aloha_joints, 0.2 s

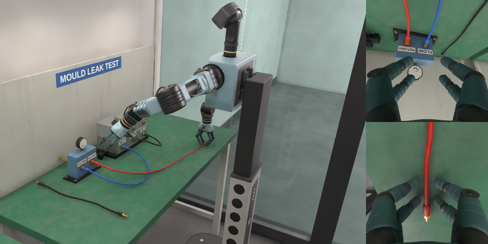R joints 52 61 -117 122 33 -56 89, 220 -227 14, 0 0 -100, 100 -8 0, 23, tips 19 -20 131, 19 19 131, -19 19 131, -19 -19 131. L joints 63 91 -94 123 27 -49 -13, 456 421 207, 60 22 -77, -28 96 5, 44, tips 18 30 131, 19 -31 131, -19 -30 131, -19 30 131. Torso joints 903. Base. Camera -483 1637 948, 39 -84 -38, -90 -44 7
[1.092, 1.593, -1.641, 2.154, 0.471, -0.852, -0.221, 0.40, 0.018, 0.030, 0.131, 0.019, -0.031, 0.131, -0.019, -0.030, 0.131, -0.019, 0.030, 0.131, 0.899, 1.067, -2.048, 2.126, 0.568, -0.980, 1.559, 0.21, 0.019, -0.020, 0.131, 0.019, 0.019, 0.131, -0.019, 0.019, 0.131, -0.019, -0.019, 0.131, 0.903, 0.000, 0.000, 0.000]

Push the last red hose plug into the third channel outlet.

[1.093, 1.594, -1.639, 2.156, 0.474, -0.853, -0.222, 0.40, 0.018, 0.030, 0.131, 0.019, -0.030, 0.131, -0.019, -0.031, 0.131, -0.019, 0.030, 0.131, 0.896, 1.063, -2.049, 2.119, 0.566, -0.978, 1.561, 0.14, 0.019, -0.016, 0.131, 0.019, 0.016, 0.132, -0.019, 0.015, 0.132, -0.019, -0.015, 0.131, 0.902, 0.000, 0.000, 0.000]
